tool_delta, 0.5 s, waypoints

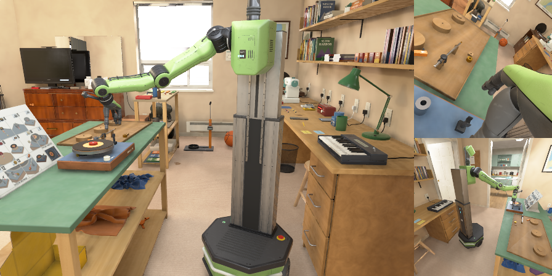R -470 323 1398, -1 100 1, 19 -1 98, 96, tips 15 -11 123, 23 103 125, 6 101 125, -10 40 66. Base. Camera 475, 0 27 96, 100 0 0

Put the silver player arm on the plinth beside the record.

R502489501503497486475t500518501i500489500m500488500r500500500 B500500500
